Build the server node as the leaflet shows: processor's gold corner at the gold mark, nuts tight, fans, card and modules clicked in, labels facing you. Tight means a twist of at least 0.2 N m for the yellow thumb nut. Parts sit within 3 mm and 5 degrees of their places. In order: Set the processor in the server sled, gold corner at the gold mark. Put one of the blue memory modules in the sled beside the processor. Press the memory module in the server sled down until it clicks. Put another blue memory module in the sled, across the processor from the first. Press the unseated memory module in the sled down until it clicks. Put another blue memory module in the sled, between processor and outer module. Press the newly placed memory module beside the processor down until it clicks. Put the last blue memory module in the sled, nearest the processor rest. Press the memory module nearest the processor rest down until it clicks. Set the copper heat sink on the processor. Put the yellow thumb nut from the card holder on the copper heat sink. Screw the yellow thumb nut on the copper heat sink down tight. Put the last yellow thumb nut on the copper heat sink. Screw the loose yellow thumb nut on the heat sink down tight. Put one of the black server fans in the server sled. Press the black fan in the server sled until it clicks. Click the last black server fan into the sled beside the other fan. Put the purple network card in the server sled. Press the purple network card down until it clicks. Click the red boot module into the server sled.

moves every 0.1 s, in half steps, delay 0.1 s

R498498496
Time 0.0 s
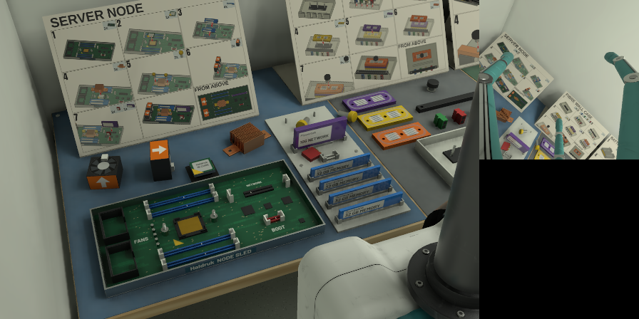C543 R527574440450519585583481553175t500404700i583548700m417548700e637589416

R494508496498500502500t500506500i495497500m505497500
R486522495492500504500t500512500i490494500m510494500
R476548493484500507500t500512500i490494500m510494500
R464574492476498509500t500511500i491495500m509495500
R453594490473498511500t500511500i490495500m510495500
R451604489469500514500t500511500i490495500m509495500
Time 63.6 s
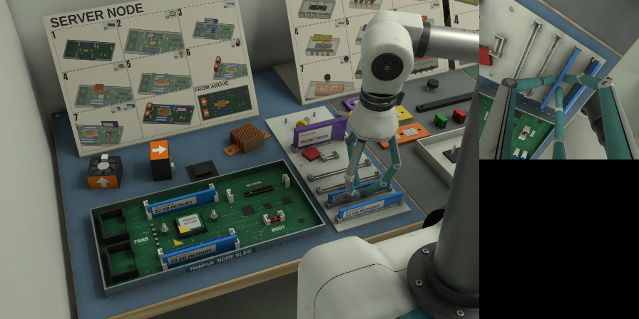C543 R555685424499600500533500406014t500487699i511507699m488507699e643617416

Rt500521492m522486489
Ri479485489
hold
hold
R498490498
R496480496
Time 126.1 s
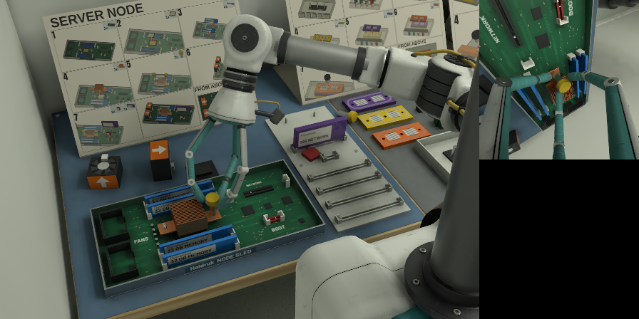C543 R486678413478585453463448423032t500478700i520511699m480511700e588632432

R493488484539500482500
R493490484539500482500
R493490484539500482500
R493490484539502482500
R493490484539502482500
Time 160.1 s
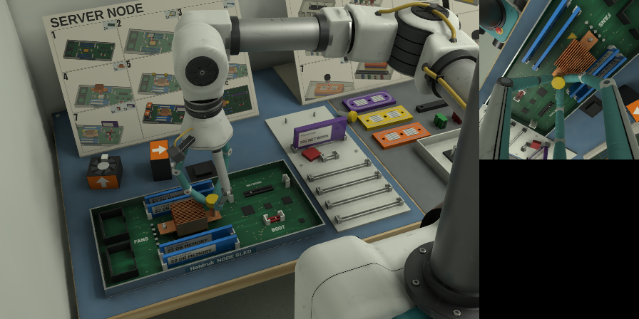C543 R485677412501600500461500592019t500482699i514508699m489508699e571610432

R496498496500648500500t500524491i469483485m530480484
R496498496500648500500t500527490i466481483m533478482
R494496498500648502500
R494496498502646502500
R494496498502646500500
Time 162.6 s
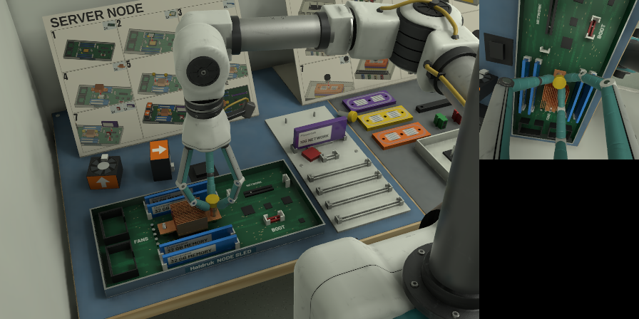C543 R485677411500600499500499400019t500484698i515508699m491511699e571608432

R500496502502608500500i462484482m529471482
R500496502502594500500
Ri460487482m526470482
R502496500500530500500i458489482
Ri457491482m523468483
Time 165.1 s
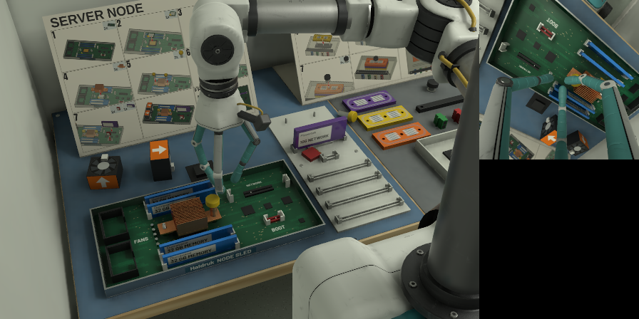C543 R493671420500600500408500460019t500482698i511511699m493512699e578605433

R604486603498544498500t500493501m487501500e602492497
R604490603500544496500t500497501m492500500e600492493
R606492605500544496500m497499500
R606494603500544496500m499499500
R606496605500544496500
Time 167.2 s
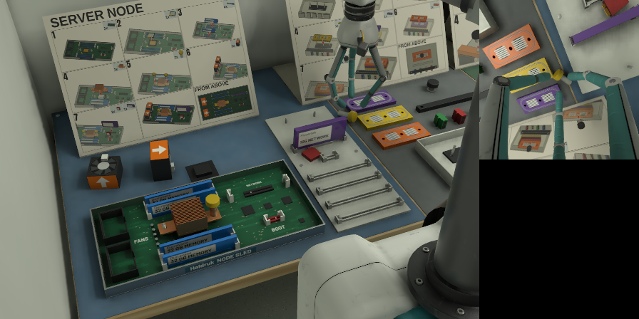C543 R562678489506600497417507556036t500476699i521512699m479512699e620608428

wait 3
R498496496
hold
hold
R500506498502496502500
R500516498504492504500
R502530498506490506500
R502538498506490506500
R502538498504492506500
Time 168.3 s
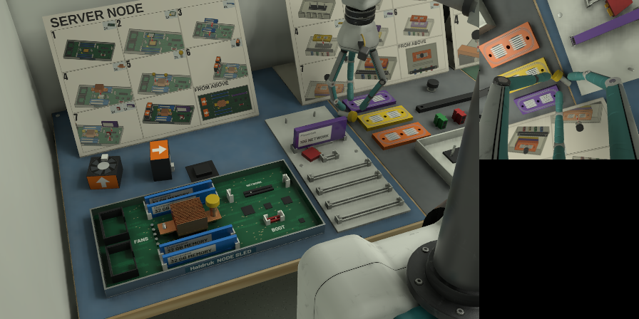C543 R562681489504600498415504553036t500476699i521512699m479512699e622609427

R500534498
R500526498
R498516498
hold
hold
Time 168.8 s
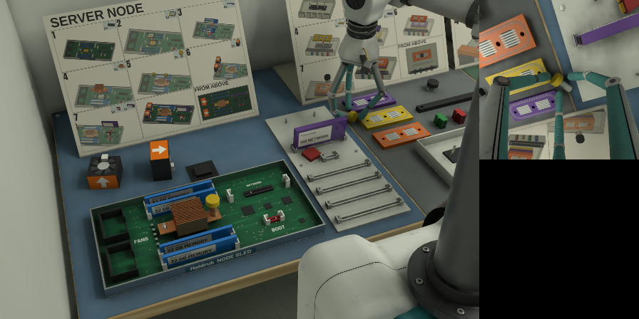C543 R562688489501600500414501550036t500476699i521512699m479512699e624613426

Rt500505500i497498500m504498500
hold
Ri497498500m504498500
Rt500505500i497498500m504498500
Ri497498500m504498500
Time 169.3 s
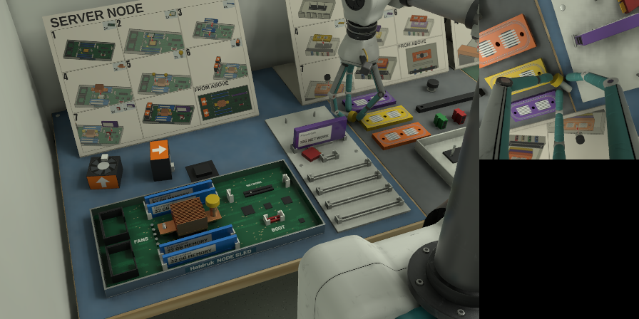C543 R562688489502600500414501550028t500480699i518511699m483510699e624613426

Rt500504500i497498500m504497500
Rt500505500i497498500m504497500
R500496496t500500501i497498500m504497500
Rt500499500i501500500m504498500
Rt500504499i497498499m503498499
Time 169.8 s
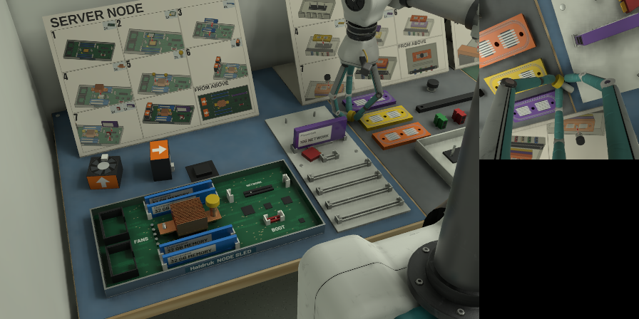C543 R562688489502600500414501550019t500485700i515509699m487507700e624613426

Rt500510497i492495497m507496497
Rt500509497i492496497m505496497
Ri493495497m506494497
Rt500508497
Ri494494498m506493497
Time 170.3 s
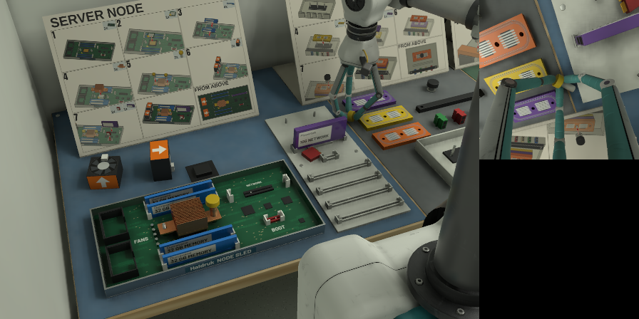C543 R562688489502600500414501550015t500486699i512508698m490507699e624613426

Rm507493497
Ri494493498
Rm507492497
Rt500509497i493493497
R498490496i492493497
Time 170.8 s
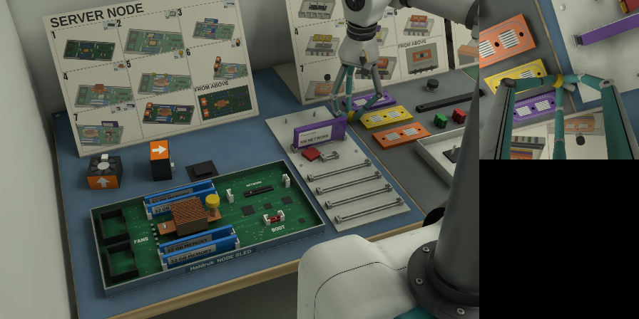C543 R562688489502600500414501550014t500486699i513508699m490507699e624613426

R494480494
R473474489502494498500t500510497m507492497
R447470481502490498500i492492497e471484512
R414476470502484498500m507491496e451484519
R390480462500480498500i492492496m508491496
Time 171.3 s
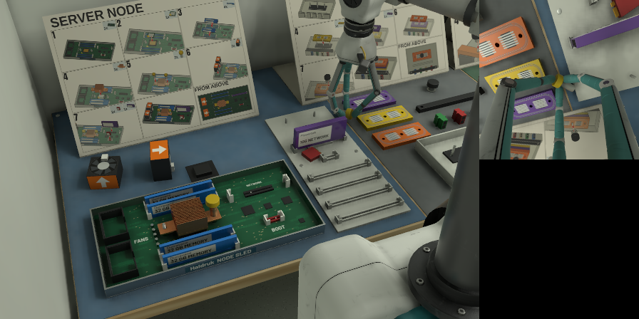C543 R559685488502600501412501548014t500486699i512507699m490506699e623612427

R376488456500476496500
R369490455500474496500
R367494455502474496500i492492496m508490496
R367494453502476498500t500511496
R369498453500476498500
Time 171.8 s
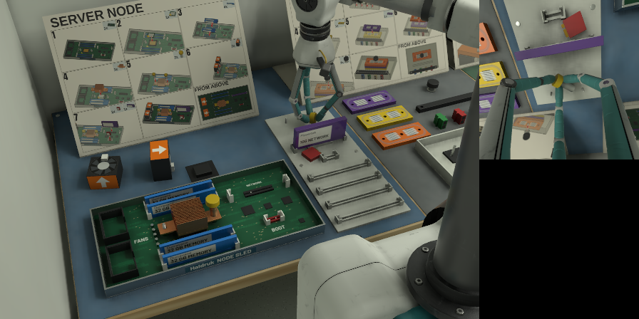C543 R535683481504600501406504534014t500486699i512507698m490506699e607609431

R373500455500476498500i492491497
R392508462500478498500
R416514470502484498500
R449514481
R475508489500496500500
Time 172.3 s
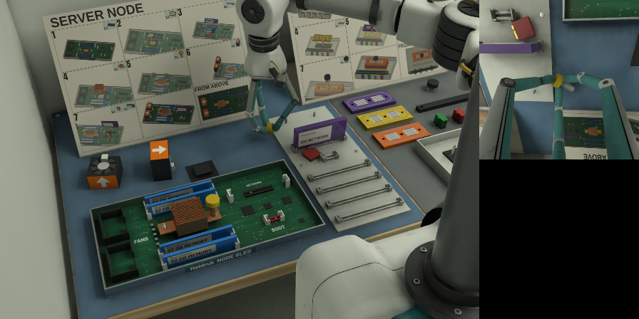C543 R512684473506600502402505519014t500485699i512506699m490505699e589610433

hold
hold
hold
R500500496
R498502496
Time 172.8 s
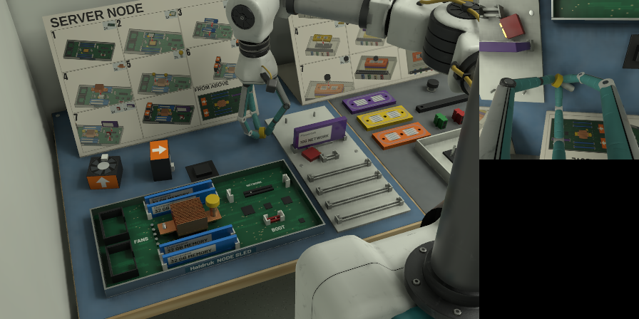C543 R509686472506600502402505517014t500485699i512506699m490505699e586611433

R498508498500500498500i493491496m507490496
R496512498
R496512498
R496510498500500498500
R498504498
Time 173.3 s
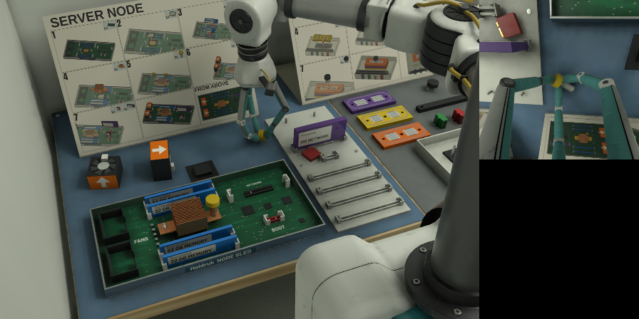C543 R509688472507600502402506517014t500485699i512506698m490505699e585611433

hold
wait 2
Rt500506498i497496498m503495498
Rt500501500i500500501m500500501
Rt500499500i501500500m499500500
Rt500499500i501501500m498501500
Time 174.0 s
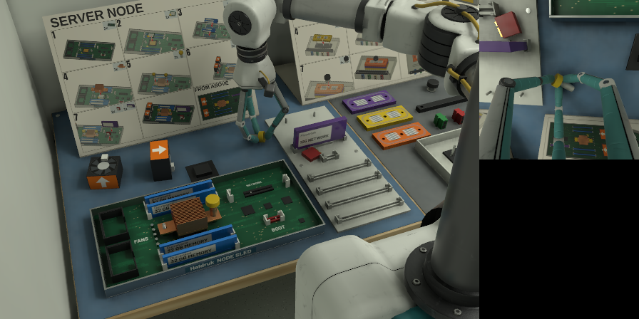C543 R509688472507600502402507517016t500484699i513507699m489506699e585612433

Rt500498499i502501499m498501499
Rt500498500i503501500m497501500
Rt500496500i504501500m497501500
Rt500498500i503502500m495503500
Rt500498500i502502500
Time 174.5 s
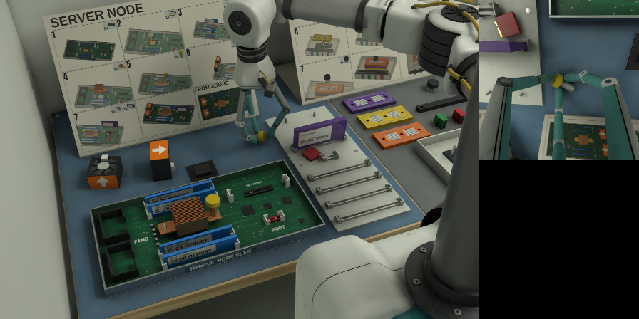C543 R509688472507600502402507517024t500480699i517508699m486507699e585612433

Ri501502501m497503501
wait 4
R500496498
hold
hold
hold
R498486496
R500474496502498500500
R500460496502488502500
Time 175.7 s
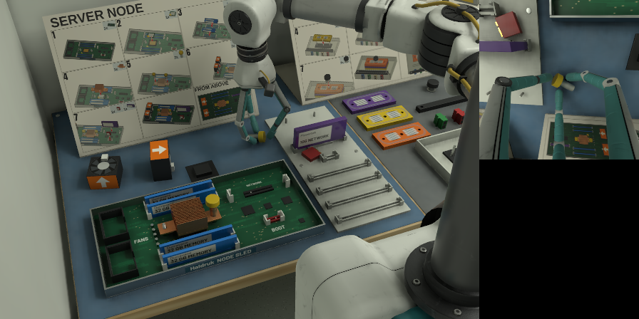C543 R509688472507600502402507517029t500479699i518511699m482510700e585612433

R502454496502474506500t500498500i502501500m498501500
R506456496501452510500
R508462496503432514500
R508470496503420516500
R510474495507414516500
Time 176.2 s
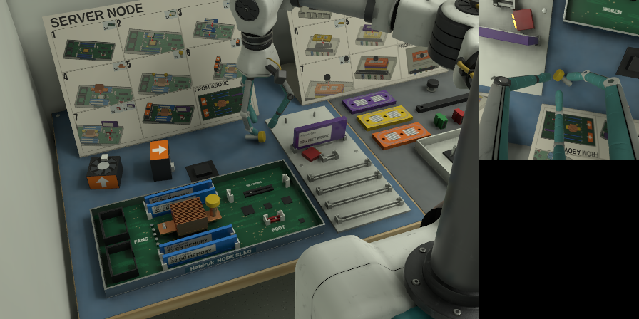C543 R509680472502600504400502496033t500477699i520511699m480511700e590609433

R510480495509410516500
R508480496511410515500
R508484496513410515500
R508484496515410517500
R510486495519410515500e561512489
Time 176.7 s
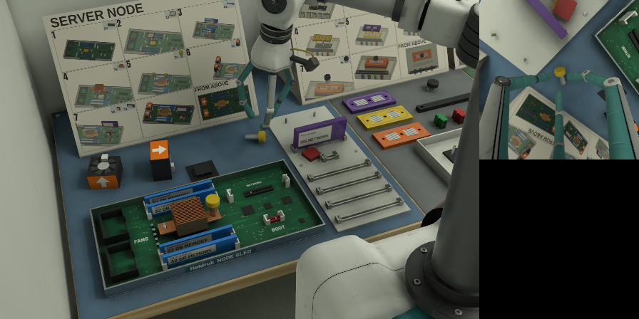C543 R510676472487599507421494439034t500477699i520512699m480512700e601610432

R510488495523410515500
R510488495525412515500
R508490496527412515500
R510492495529414515500
R510494495533414514500
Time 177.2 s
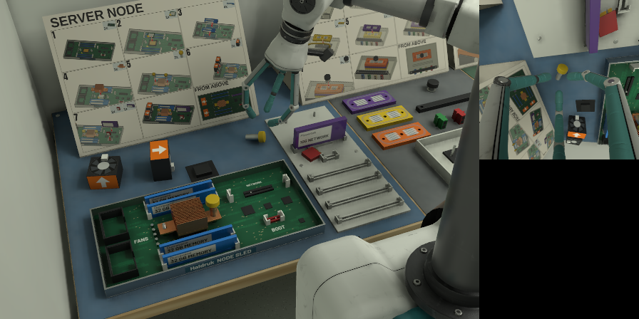C543 R511674472472596509472500404034t500477699i520512699m480512700e613612430

R508494496537416514500
R508496496539416512500
R508498496541418512500
R508500496543418512500
R510502495545420512500
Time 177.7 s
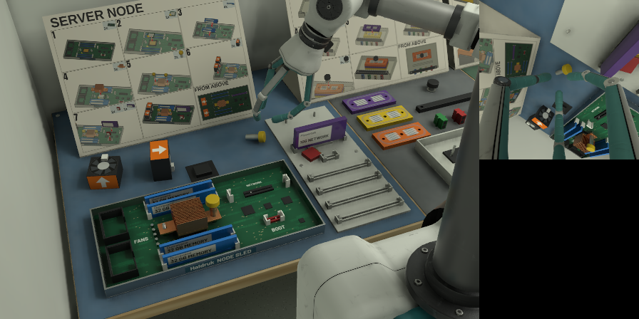C543 R512673471458590511528524407034t500477699i520512699m480512700e623618427

R510502495547422512500
R508504496551422511500e545526476
R508506496553424511500
R508512496553428509500
R504516496549436509500
